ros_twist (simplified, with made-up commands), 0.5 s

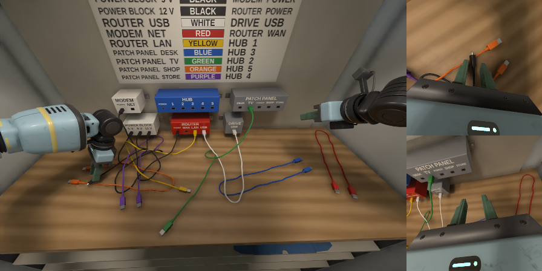R 587 -351 222, 76 8 -64, 10 -100 -1, 34. L 498 393 32, -35 40 -85, 75 66 0, 27. Base. Head 0 40. Camera 185 0 480, 76 0 -64, 0 -100 0

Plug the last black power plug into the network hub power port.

right_twist: {linear: {x: 0.000, y: 0.000, z: 0.000}, angular: {x: 0.00, y: 0.00, z: 0.00}}
right_gripper: {position: 0.034}
left_twist: {linear: {x: -0.005, y: 0.006, z: -0.016}, angular: {x: 0.00, y: 0.00, z: 0.00}}
left_gripper: {position: 0.027}
cmd_vel: {linear: {x: 0.000, y: 0.000}, angular: {z: 0.000}}
head: {pan: 0.00, tilt: 0.00}
